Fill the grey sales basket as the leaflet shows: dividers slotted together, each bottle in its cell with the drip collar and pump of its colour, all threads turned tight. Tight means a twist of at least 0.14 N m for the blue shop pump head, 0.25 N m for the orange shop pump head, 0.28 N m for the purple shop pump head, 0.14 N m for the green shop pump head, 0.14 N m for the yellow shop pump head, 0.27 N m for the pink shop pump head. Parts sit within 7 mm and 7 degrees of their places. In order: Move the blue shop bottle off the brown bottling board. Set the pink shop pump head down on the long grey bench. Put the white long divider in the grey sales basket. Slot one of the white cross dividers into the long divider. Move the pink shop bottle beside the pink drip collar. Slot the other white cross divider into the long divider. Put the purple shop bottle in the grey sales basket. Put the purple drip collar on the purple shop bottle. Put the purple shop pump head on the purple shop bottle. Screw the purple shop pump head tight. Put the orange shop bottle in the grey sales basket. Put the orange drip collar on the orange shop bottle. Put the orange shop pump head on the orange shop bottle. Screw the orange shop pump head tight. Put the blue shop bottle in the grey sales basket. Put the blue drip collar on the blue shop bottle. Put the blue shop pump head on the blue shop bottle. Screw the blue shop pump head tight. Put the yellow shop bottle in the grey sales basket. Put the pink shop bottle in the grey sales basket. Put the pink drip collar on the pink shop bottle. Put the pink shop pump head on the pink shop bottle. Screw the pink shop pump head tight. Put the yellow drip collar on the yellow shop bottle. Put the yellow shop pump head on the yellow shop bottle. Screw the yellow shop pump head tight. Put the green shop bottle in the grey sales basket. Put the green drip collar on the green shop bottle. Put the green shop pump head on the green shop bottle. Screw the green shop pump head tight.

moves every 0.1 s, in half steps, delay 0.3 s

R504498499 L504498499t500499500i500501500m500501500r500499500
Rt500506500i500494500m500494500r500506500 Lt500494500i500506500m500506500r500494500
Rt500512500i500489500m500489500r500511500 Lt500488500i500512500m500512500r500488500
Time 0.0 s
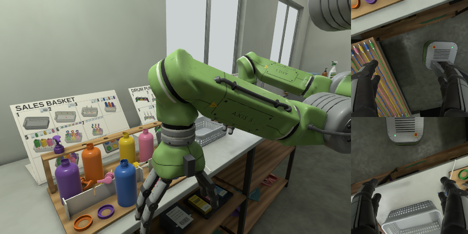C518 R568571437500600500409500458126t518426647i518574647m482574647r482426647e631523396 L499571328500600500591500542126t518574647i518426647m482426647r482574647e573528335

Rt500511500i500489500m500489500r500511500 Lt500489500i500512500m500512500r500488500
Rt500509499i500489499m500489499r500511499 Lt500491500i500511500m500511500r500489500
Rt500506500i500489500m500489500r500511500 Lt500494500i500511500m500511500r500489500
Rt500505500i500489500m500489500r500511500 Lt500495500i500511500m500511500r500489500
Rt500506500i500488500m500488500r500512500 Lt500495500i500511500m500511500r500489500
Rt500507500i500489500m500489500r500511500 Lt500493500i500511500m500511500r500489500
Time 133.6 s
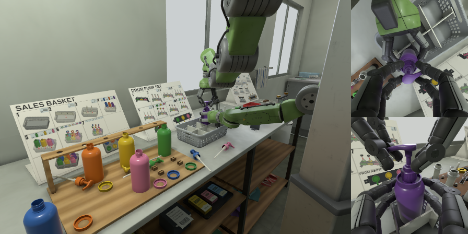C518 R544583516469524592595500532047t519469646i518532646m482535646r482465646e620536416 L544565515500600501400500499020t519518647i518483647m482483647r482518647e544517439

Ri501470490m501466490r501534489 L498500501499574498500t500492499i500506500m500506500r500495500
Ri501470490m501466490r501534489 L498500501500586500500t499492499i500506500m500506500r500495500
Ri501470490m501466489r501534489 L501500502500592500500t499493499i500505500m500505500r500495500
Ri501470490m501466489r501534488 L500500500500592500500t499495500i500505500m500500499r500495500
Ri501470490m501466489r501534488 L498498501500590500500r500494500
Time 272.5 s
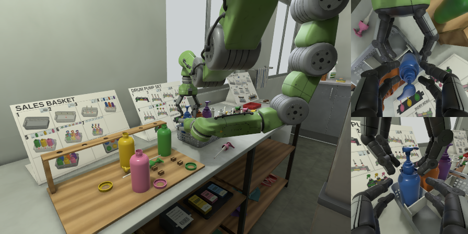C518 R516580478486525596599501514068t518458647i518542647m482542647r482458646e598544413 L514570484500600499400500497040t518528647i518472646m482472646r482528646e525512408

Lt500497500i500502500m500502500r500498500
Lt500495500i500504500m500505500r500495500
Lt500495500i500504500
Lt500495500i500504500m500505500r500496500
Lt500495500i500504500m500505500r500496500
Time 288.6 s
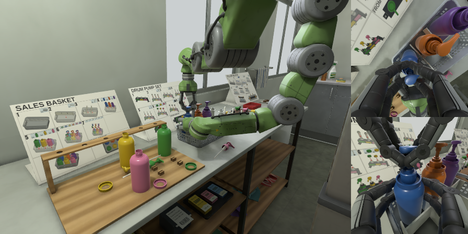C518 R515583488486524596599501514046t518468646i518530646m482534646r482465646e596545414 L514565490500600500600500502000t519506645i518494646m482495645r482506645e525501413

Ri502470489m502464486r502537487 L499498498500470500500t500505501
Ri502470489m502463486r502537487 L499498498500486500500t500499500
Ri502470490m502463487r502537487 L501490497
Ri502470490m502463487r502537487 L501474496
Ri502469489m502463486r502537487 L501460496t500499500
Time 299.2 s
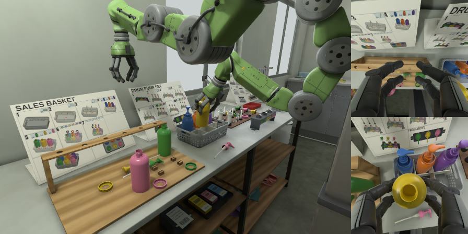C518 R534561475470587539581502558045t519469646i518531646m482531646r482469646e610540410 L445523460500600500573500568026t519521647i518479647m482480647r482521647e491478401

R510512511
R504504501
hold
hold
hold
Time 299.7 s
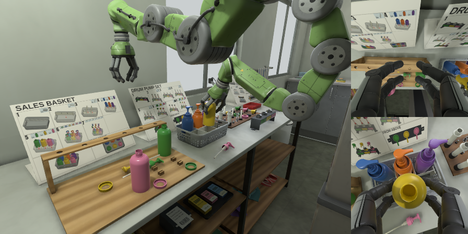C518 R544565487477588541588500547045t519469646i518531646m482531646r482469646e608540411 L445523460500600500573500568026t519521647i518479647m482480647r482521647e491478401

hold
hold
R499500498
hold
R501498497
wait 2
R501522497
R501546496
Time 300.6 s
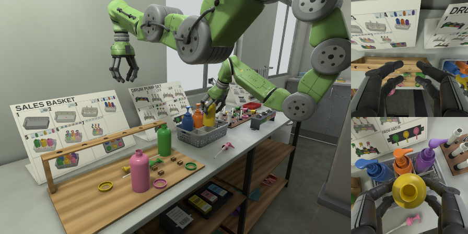C518 R543566487478588542588500547045t519469646i518531646m482531646r482469646e608540411 L445523460500600500573500568026t519521647i518479647m482480647r482521647e491478401

R501560496500498500500
R501564497
R504554499
R503540497
R501530497
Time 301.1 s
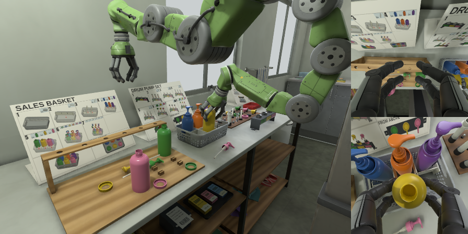C518 R543578487478588541588500548045t519469646i518531646m482531646r482469646e610542408 L445523460500600500573500568026t519521647i518479647m482480647r482521647e491478401

R501520497
R501510497
hold
hold
Rt499511497i501484496m501484496r501517496
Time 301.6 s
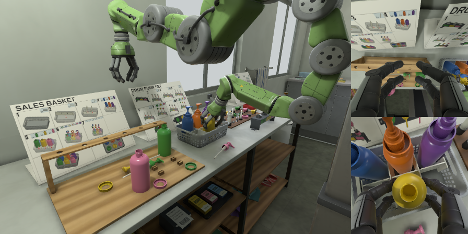C518 R543585487477588541588500548045t519469646i518531646m482531646r482469646e611543407 L445523460500600500573500568026t519521647i518479647m482480647r482521647e491478401

Rt500504499i500494499m500495499r500506499
Rt500499500i500501500m500501500r500499500
Rt500499500i500501500m500501500r500499500
Rt500498500i500501500m500501500r500498500
Rt500498500i500502500m500502500r500498500
Rt500494500i500506500m500506500r500494500
Rt500493500i500508500m500508500r500493500
Ri500506500m500506500
Ri500503500r500497500
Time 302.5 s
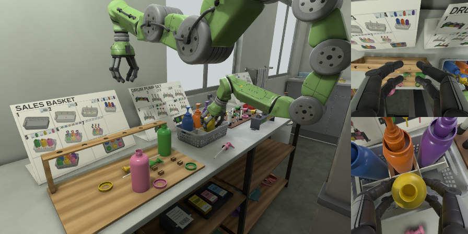C518 R543586487477588541588500548053t519465646i518535646m482534646r482465646e612543407 L445523460500600500573500568026t519521647i518479647m482480647r482521647e491478401

R502494499
R502476499
R501454497
R502436499
R503422501
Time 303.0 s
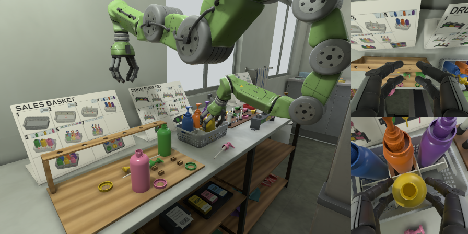C518 R543584487477588541588500548064t519460646i518540646m482540646r482460646e611542407 L445523460500600500573500568026t519521647i518479647m482480647r482521647e491478401

R505410509
R513410519
R534436541
R553468564
R566486576
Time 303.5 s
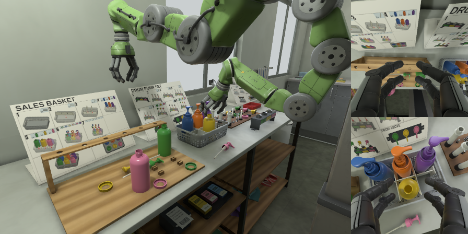C518 R545562489477588541588500548065t519460646i518540646m482540646r482460646e607540411 L445523460500600500573500568026t519521647i518479647m482480647r482521647e491478401

R573494573
R580498567
R583500559
R587498553
R591500546
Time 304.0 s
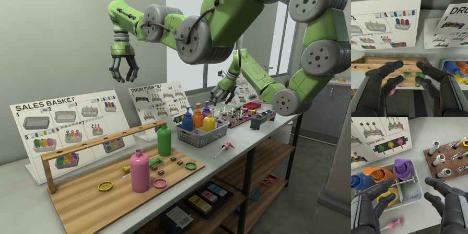C518 R563558508477588541588501548065t519460646i518540646m482540646r482460646e603539419 L445523460500600500573500568026t519521647i518479647m482480647r482521647e491478400

R588506538
R579512531
R561514521
R539514509
R520508501
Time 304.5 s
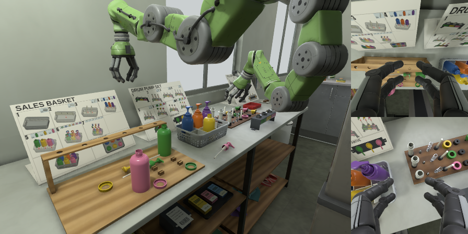C518 R586560520477588541588501548065t519460646i518540646m482540646r482460646e605538425 L445523460500600500573500568026t519521647i518479647m482480647r482521647e491478400

hold
R499498498
R499498498
B500500499
B501496493
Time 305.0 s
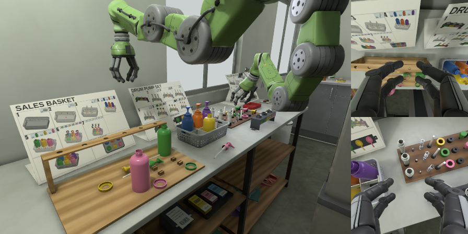C518 R591562522477588541588500548065t519460646i518540646m482540646r482460646e606538425 L445523460500600500573500568026t519521647i518479647m482480647r482521647e491478401

B502489480
B503481466
B503474453
B504468443
B504464435
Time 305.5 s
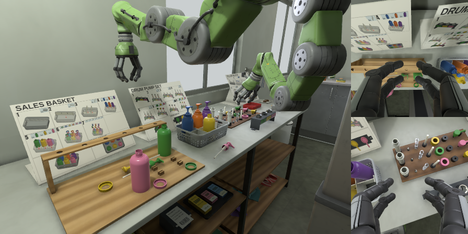C518 R602561524480588543590499543065t519460646i518540646m482540646r482460646e612538428 L452523470501600500577499564026t519521647i518479647m482479647r482521647e496478409

B504461430
B504460428
B504461429
B504463433
B504468440
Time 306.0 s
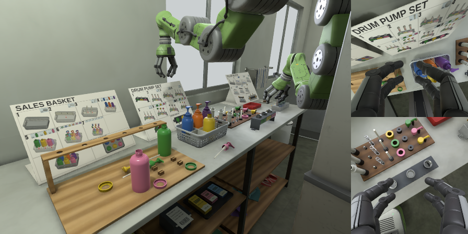C518 R656562530491588546598500519065t519460646i518540646m482540646r482460646e640538433 L497523515500600500590500543026t519521647i518479647m482479647r482521647e523478444

B503473449
B503479462
B502486475
B501494489
hold
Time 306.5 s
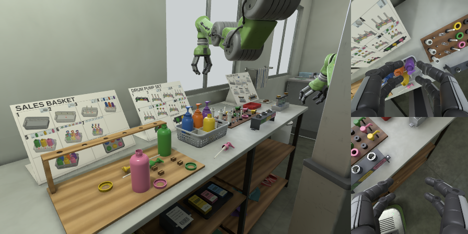C518 R701563523500588547600501498065t519460646i518540646m482540646r482460646e665538432 L543523542500600500597501523026t519521647i518479647m482479647r482521647e553478467

hold
hold
hold
hold
hold
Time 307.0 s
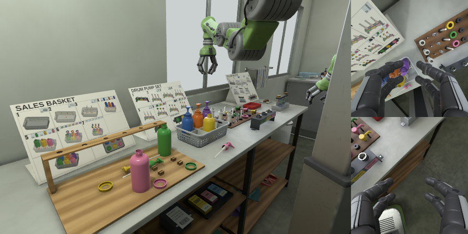C518 R704562522502588547600500496065t519460646i518540646m482540646r482460646e667538431 L546523544500600500598500521026t519521647i518479647m482479647r482521647e555478469

hold
hold
hold
L474502486500496500500t500502500i500498500m500498500r500502500
L453508475500490500500t500507500i500492500m500492500r500508500
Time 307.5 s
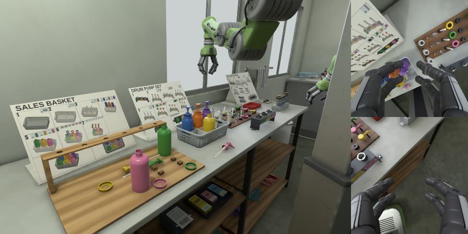C518 R705562522502588547600500496065t519460646i518540646m482540646r482460646e667538432 L547523544500600500598500521026t519521647i518479647m482479647r482521647e556478469

L434514458500482500500t500513500i500487500m500487500r500513500
L420516444500476500500t500516500i500484500m500484500r500516500
L412518434500474500500t500511500
L411518430500476500500
L413518430498476501500
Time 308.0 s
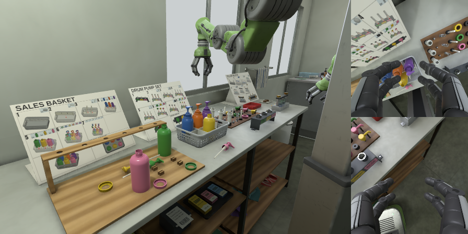C518 R704562522502588547600500496065t519460646i518540646m482540646r482460646e667538432 L533526536500600500594500533049t519533647i518468647m482468647r482532647e550483463

L416518433497474499500m500498500
L414518433497474499500i500499500m500499500
L413518431498476501500
L417518430499476503500e469510462
L420520427498474501500e471510462
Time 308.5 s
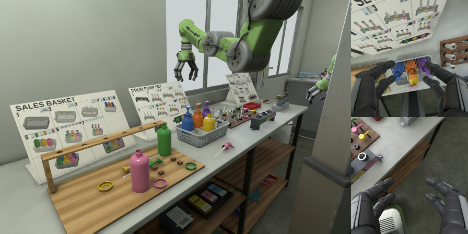C518 R704562522502588547600500496065t519460646i518540646m482540646r482460646e667538432 L509531518501600500584499554061t519539647i518462647m482461647r482539647e540489450

L425520423500474500500e473514461
L428520418500474500500
L433518416498474501500
L438520412498474501500
L443520408499476503500
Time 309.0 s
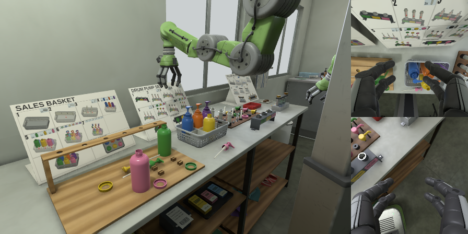C518 R704562522502588547600500496065t519460646i518540646m482540646r482460646e667538432 L487537498501600501568499573061t519539647i518461647m482461647r482539647e533493439

L450520403498476501500
L454518402498476501500
L458520401500476500500
L463522398500476500500
L467520397498474501500
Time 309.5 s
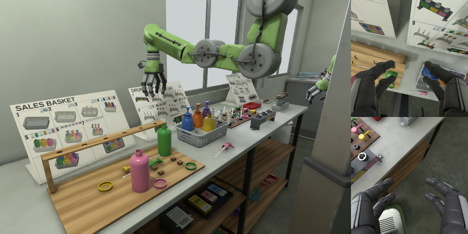C518 R704562522502588547600500496065t519460646i518540646m482540646r482460646e667538432 L471542473500600500549500587061t519539647i518461647m482461647r482539647e530499426

L473520397498474501500
L479522395498474501500
L487522394498476501500
L493522394498476501500
L497522393497476499500
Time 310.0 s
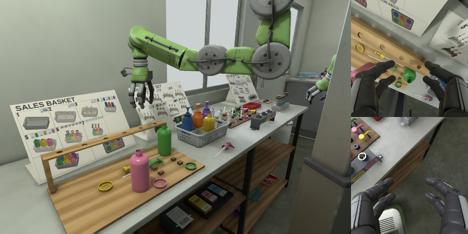C518 R704562522502588547600500496065t519460646i518540646m482540646r482460646e667538432 L463549444500600501526499597061t519539647i518461647m482461647r482539647e531504413

L504522392497476499500
L506522394498476501500
L508524393498476501500
L512524393500474500500
L517522394498474501500
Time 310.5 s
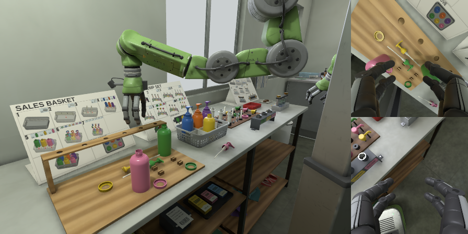C518 R704562522502588547600500496065t519460646i518540646m482540646r482460646e667538432 L462555415500600500503500600061t519539647i518461647m482461647r482539647e536508403

L525522399497476499500
L532524412497480499500
L526524437498486501500
L515522465498492501500
L505514485
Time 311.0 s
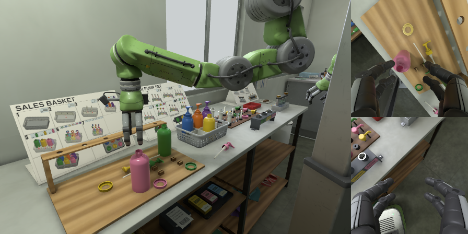C518 R704562522502588547600500496065t519460646i518540646m482540646r482460646e667538432 L467562387500600500480500598061t519539647i518461647m482461647r482539647e542512396

hold
L500500500
hold
hold
hold
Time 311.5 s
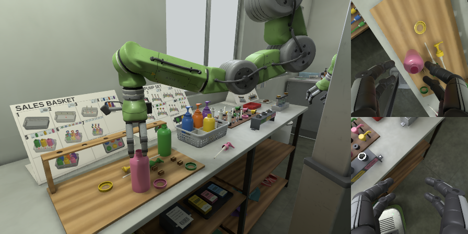C518 R704562522502588547600500496065t519460646i518540646m482540646r482460646e667538432 L469565383500600500477500597061t519539647i518461647m482461647r482539647e544514395

L502500499
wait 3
L500504506502500499500
L503510514
L503518514
L502526510
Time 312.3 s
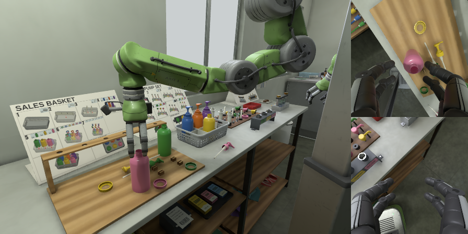C518 R704562522502588547600500496065t519460646i518540646m482540646r482460646e667538432 L469565384500600500477500597061t519539647i518461647m482461647r482539647e544514395

L502542506
L501554502
L500546500
L502532499
L501514497
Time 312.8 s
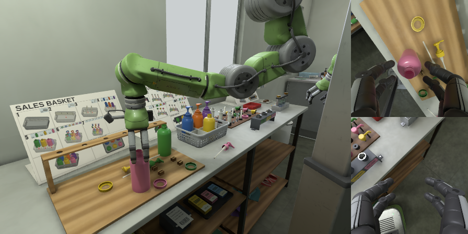C518 R704562522502588547600500496065t519460646i518540646m482540646r482460646e667538432 L469575386501600500477500597061t519539647i518461647m482461647r482539647e545519396

hold
hold
L502500499
Lt500497500i500503500m500503500r500497500
Lt500491500i500508500m500508500r500492500
Lt500488500i500512500m500512500r500488500
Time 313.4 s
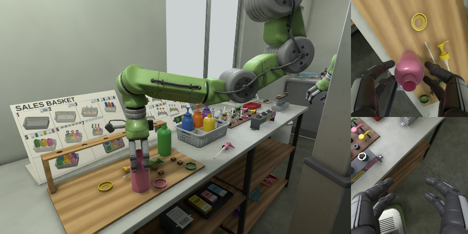C518 R704562522502588547600500496065t519460646i518540646m482540646r482460646e667538432 L469579386500600500477500597061t519539647i518461647m482461647r482539647e545520396

Lt500498500i500503500m500503500r500497500
Lt500494498i500510498m500510498r500490498
Lt500488496i500518495m500519495r500482495
L502496499t500483495i500524493m500524493r500476493
L502474499503500503500
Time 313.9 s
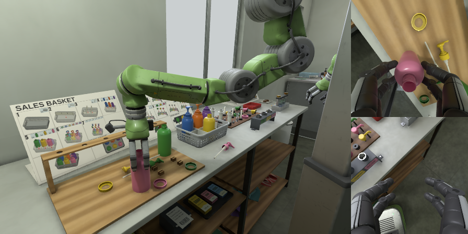C518 R704562522502588547600500496065t519460646i518540646m482540646r482460646e667538432 L469579386500600500477500597047t519532647i518468647m482468647r482532647e546520396

L501448497504500505500
L501420497508502510500i500521494
L502400495514502516500e515482495
L502392495518502519500e512486493
L501390497518504519500e504488492
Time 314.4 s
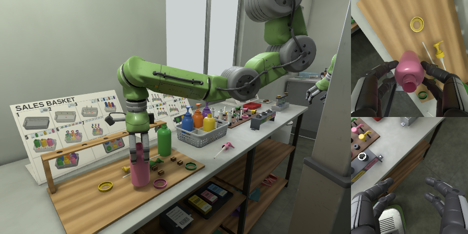C518 R704562522502588547600500496065t519460646i518540646m482540646r482460646e667538432 L469569386496600504478495597043t519530646i518470646m482470646r482530646e547517396

L496390508518504519500e497486492
L489398521519504518500e492480495
L477410542517504517500e484478497
L465426562512504515500e475484503
L457450580508504510500e467492508
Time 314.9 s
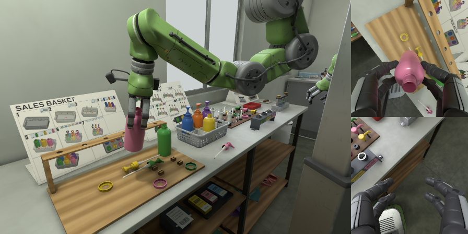C518 R704562522502588547600500496065t519460646i518540646m482540646r482460646e667538432 L468539389477595521484475596043t519530646i518470646m482470646r482530646e549514394

L452474590506502504500
L452488596504502505500
L458494600502502506500
L472498604504502505500
L485500605504502505500
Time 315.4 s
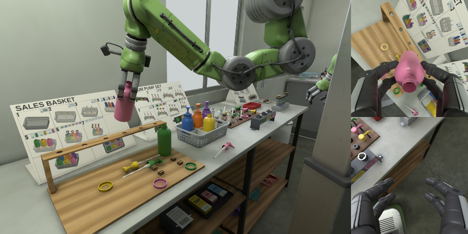C518 R704562522502588547600500496065t519460646i518540646m482540646r482460646e667538432 L458527408471592527488468594043t519530646i518470646m482470646r482530646e542511396

L505498607502504506500
L523498604
L541500600501502502500
L554498595501504502500
L562498590501504502500
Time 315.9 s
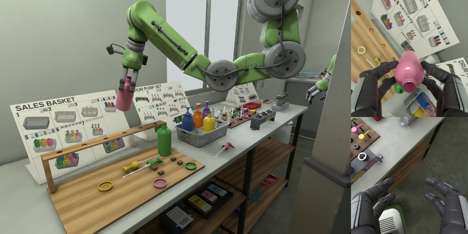C518 R704562522502588547600500496065t519460646i518540646m482540646r482460646e667538432 L454527441468590529492467594043t519530646i518470646m482470646r482530646e535514406

L566498587
L567498584500504500500
L567498584
L567500586500504500500
L567498586
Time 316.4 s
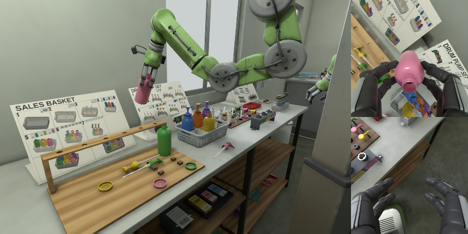C518 R704562522502588547600500496065t519460646i518540646m482540646r482460646e667538432 L471527466467590529495468595043t519530646i518470646m482470646r482530646e542516413

L567498586
L567498584500504500500
L570498581
L575498577500504500500
L584496567500504500500
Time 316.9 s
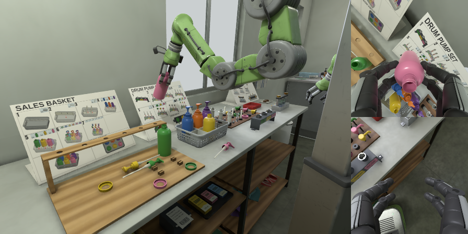C518 R704562522502588547600500496065t519460646i518540646m482540646r482460646e667538432 L489527491467590529497469595043t519530646i518470646m482470646r482530646e547516423

L594496553499504498500
L600498536496504495500
L605498519493504492500
L608498504492504490500
L607498491492504490500
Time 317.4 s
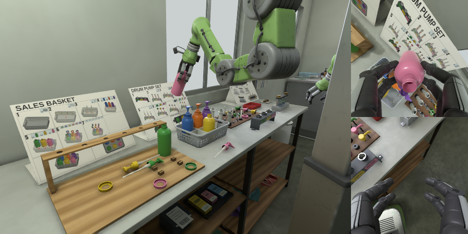C518 R704562522502588547600500496065t519460646i518540646m482540646r482460646e667538432 L513527508469591527500471596043t519530646i518470646m482470646r482530646e553513430

L608500480492502490500
L606504474490502489500
L598522477486504486500
L584546480486504484500
L555576487482504481500
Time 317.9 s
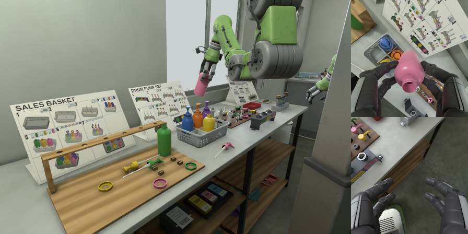C518 R704562522502588547600500496065t519460646i518540646m482540646r482460646e667538432 L544527505477595521500479598043t519530646i518470646m482470646r482530646e562509427

L527596492482504479500e494526502
L508602497482504479500e490522502
Re500498500 L497598499485502482500e490526508
Re500496500 L496574499491502486500e492528507
L497548497e494520500
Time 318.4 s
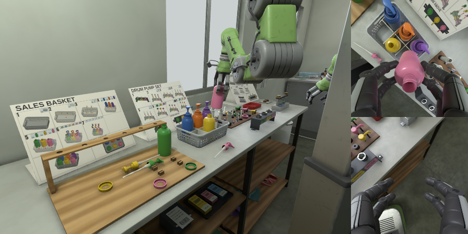C518 R704562522502588547600500496065t519460646i518540646m482540646r482460646e667538432 L558548502494600505502495600043t519530646i518470646m482470646r482530646e564513427

Re500498500 L499524496501500497500e497514499
hold
hold
hold
hold
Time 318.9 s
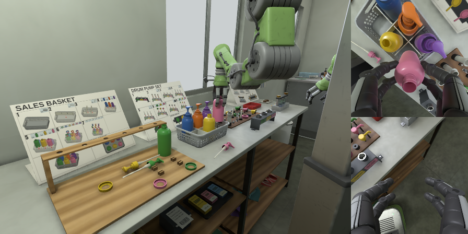C518 R704562522502588547600500496065t519460646i518540646m482540646r482460646e667538432 L558560503500600501502499600043t519530646i518470646m482470646r482530646e562518428

hold
L497498497500500500500
L497498497
L497500497
hold
hold
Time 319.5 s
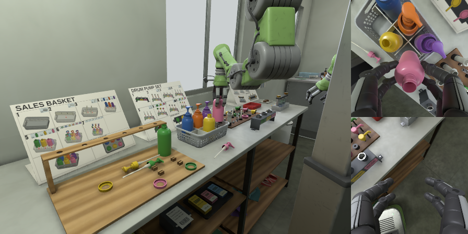C518 R704562522502588547600500496065t519460646i518540646m482540646r482460646e667538432 L557560503500600501502499600043t519530646i518470646m482470646r482530646e562517428

hold
L502512495
L505528492498502501500i501521494m501522493r501478493
L504544492i501521494m501522493r501478493
L501554496500500500500i501521494m501522493r501478493
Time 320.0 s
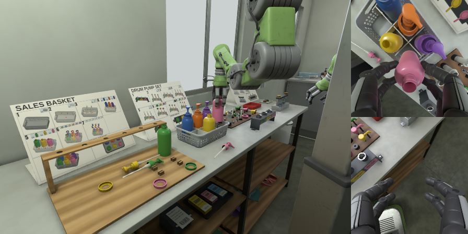C518 R704562522502588547600500496065t519460646i518540646m482540646r482460646e667538432 L557562502500600500502500600043t519530646i518470646m482470646r482530646e562518427

L499556498t499485496i501521494m501522493r501478493
L499552498i501521494m501522493r501478493
L499540496i501521494m501522493r501478493
L499526498i501521494m501522493r501478493
L499520498i501521493m501522493r501478493
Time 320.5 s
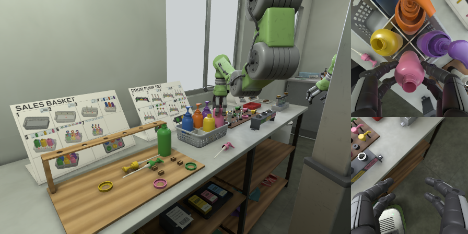C518 R704562522502588547600500496065t519460646i518540646m482540646r482460646e667538432 L558576502500600499503501600043t519530646i518470646m482470646r482530646e563525426

L499516496i501521493m501522493r501478493
L499508496i501521494m501522493r501478493
Li501521494m501522493r501478493
L499500498i501521494m501522493r501478493
Li501521494m501522493r501478493
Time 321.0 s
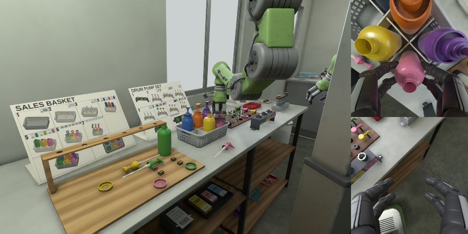C518 R704562522502588547600500496065t519460646i518540646m482540646r482460646e667538432 L558581502500600500503500600043t519530646i518471646m482470646r482530646e563527425

Lt500489497i501516496m501517495r501483495
Lt500496499i500506499m500506499r500494499
Lt500501500i500499500m500499500r500501500
Lt500501500i500499500m500499500r500501500
Lt500502500i500499500m500498500r500501500
Lt500502500i500498500m500498500r500502500
Lt500506500i500494500m500495500r500506500
Lt500507500i500492500m500493500r500508500
Li500494500m500495500r500506500
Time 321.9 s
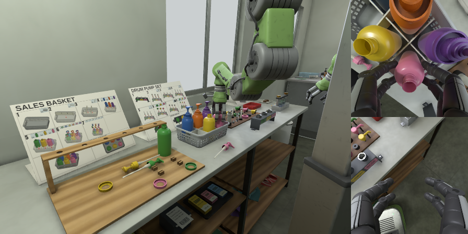C518 R704562522502588547600500496065t519460646i518540646m482540646r482460646e667538432 L558581502500600500503500600049t519532646i518468646m482467646r482532646e563527425

hold
L499494498
L499474498
L499450498
L501430497
